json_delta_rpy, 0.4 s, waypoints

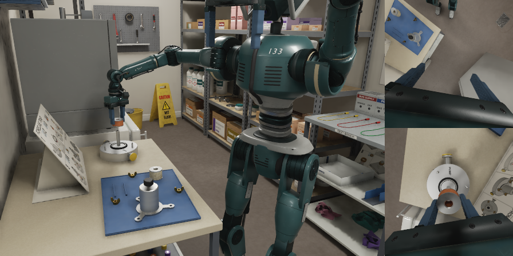R 318 -627 175, 2 1 -100, 98 19 2, 51. L 520 189 564, 0 0 -100, 0 100 0, 110. Base. Camera 1070 621 594, -67 -67 -31, -71 71 0

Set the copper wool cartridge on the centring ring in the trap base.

{"right": {"position": {"x": 0.3, "y": -4.5, "z": -47.1}, "rotation": {"roll": 0.1, "pitch": 0.5, "yaw": -0.3}, "grip": 0.36}, "left": {"position": {"x": 0.0, "y": 0.4, "z": -0.1}}, "base": {"forward": -0.3, "left": 0.0, "turn_left": 0.0}}
